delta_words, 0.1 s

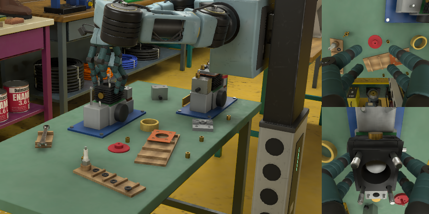R -165 518 1734, 0 100 1, -89 0 46, 66, tips 19 -40 131, 19 42 131, -19 41 131, -19 -41 131. L -159 398 1515, 0 100 1, 46 -1 89, 41, tips 19 29 131, 19 -29 132, -19 -29 131, -19 29 131. Base. Camera 648, 1 32 95, 100 -3 0

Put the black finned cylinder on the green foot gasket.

R down 1 open 2t500498500i500502500m500502500r500498500 L right 0 tipaway 0 close 1t500500500i500500500m500500500r500500499 B500500500
